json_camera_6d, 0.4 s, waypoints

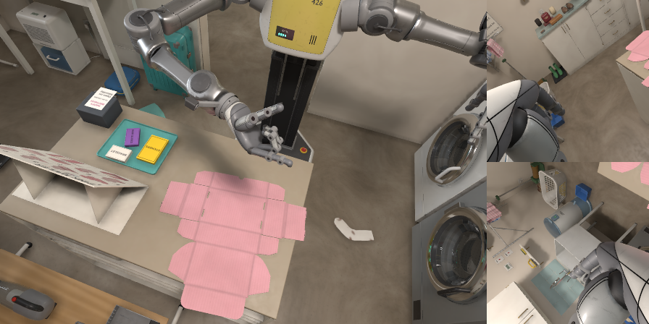R 78 -50 560, 74 10 -66, 25 87 42, 72, tips 9 -10 133, 17 110 135, 6 47 80, -10 44 71. L 574 -101 694, -5 55 84, 32 -78 53, 73, tips 9 10 133, 16 -112 134, 7 -47 80, -10 -43 71. Base. Camera 896, 5 -55 -84
{"right": {"position": [0.078, -0.050, 0.560], "rotation": [-0.620, 0.474, -0.625, 0.249, 0.875, 0.416], "gripper": 0.072, "thumb": [0.009, -0.010, 0.133], "index": [0.017, 0.110, 0.135], "middle": [0.006, 0.047, 0.080], "ring": [-0.010, 0.044, 0.071]}, "left": {"position": [0.574, -0.101, 0.694], "rotation": [-0.944, -0.299, 0.136, 0.325, -0.783, 0.530], "gripper": 0.073, "thumb": [0.009, 0.010, 0.133], "index": [0.016, -0.112, 0.134], "middle": [0.007, -0.047, 0.080], "ring": [-0.010, -0.043, 0.071]}, "base": [0.000, 0.000, 0.000]}

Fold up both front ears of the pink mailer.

{"right": {"position": [0.072, 0.010, 0.599], "rotation": [-0.745, 0.640, -0.186, 0.346, 0.610, 0.713], "gripper": 0.072, "thumb": [0.009, -0.010, 0.133], "index": [0.017, 0.112, 0.134], "middle": [0.006, 0.047, 0.081], "ring": [-0.010, 0.044, 0.071]}, "left": {"position": [0.576, -0.101, 0.695], "rotation": [-0.944, -0.299, 0.137, 0.325, -0.783, 0.531], "gripper": 0.073, "thumb": [0.009, 0.010, 0.133], "index": [0.016, -0.112, 0.134], "middle": [0.007, -0.047, 0.080], "ring": [-0.010, -0.043, 0.071]}, "base": [0.000, 0.000, 0.000]}
